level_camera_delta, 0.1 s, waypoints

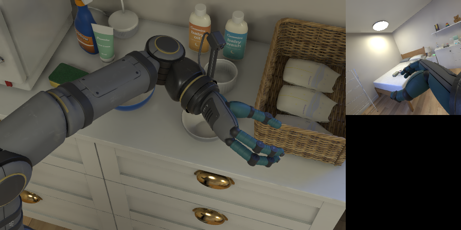R 141 590 395, 94 29 -19, -14 -18 -97, 49, tips 13 8 105, 18 69 106, 3 70 105. Camera 998, -1 80 60, 100 1 0

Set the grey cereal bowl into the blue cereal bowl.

R503509522489488505486t500510500i500493500m500492500
